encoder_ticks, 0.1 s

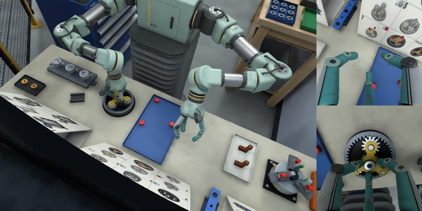R joints 78 22 -81 108 -141 121 -9, 443 -51 68, 0 0 -100, -61 -79 0, 36, tips 0 -25 146, 26 15 147, -20 10 147. L joints 91 63 -89 126 -154 100 0, 523 321 158, 57 12 -82, 70 -60 40, 62, tips 0 39 146, 33 -20 147, -33 -20 146. Torso joints 377. Base. Camera 886 322 896, -50 -18 -85, -44 89 7
2934,2297,1131,3281,443,3423,1945,36,0,-25,146,26,15,147,-20,10,147,3084,2759,1038,3486,298,3185,2048,62,0,39,146,33,-20,147,-33,-20,146,377,0,0,2048

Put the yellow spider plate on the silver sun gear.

2926,2298,1127,3281,437,3416,1948,21,0,-16,143,12,7,141,-7,4,141,3084,2759,1038,3486,298,3186,2048,62,0,39,146,34,-20,146,-34,-20,146,377,0,0,2048
